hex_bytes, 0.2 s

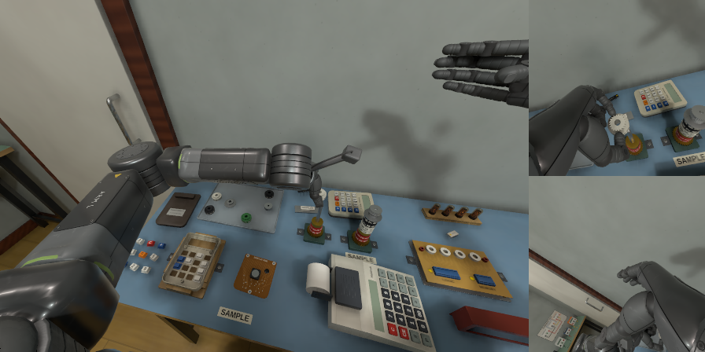R 263 62 283, -99 3 17, 17 1 99, 96, tips 15 -12 123, 21 106 124, 4 106 125, -13 107 122, -28 104 102. L 134 386 365, 39 92 -2, -5 0 -100, 18, tips 16 -25 107, 17 -70 108, 6 -45 64, -10 -43 57, -22 -42 52. Camera 567, -1 65 76, 100 2 0

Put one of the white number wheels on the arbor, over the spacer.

80080080080080080000080080080080080080080080080080080080080080080081980882E800800800F8B800800800800800800800800800800800800800800800
